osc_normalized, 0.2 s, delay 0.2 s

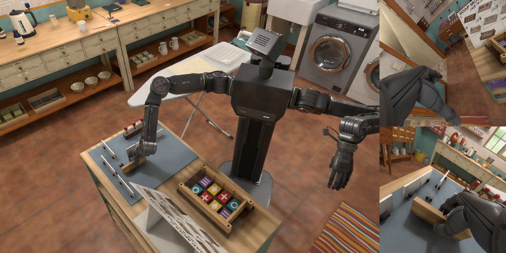R 489 -528 874, 19 -9 -98, -46 -89 0, 22, tips 13 22 104, 20 56 106, 6 56 105, -8 34 55, -18 33 50. L 418 342 1118, 0 0 -100, -100 0 0, 81, tips 13 10 103, 18 -89 104, 3 -90 105, -11 -90 102, -24 -88 86. Base. Camera 1139 77 1936, -66 -29 -70, -38 93 -2

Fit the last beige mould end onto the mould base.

[0.000, 0.000, 0.000, 0.000, 0.000, 0.000, 1.00, 0.000, 0.015, 0.000, 0.000, -0.023, 0.001, 0.000, -0.018, 0.000, 0.000, 0.000, 0.000, 0.000, 0.000, 0.000, 0.000, 0.000, 0.000, 0.000, 0.000, 0.000, -1.00, 0.000, 0.000, 0.000, 0.000, 0.000, 0.000, 0.000, 0.000, 0.000, 0.000, 0.000, 0.000, 0.000, 0.000, 0.000, 0.000, 0.000, 0.000]
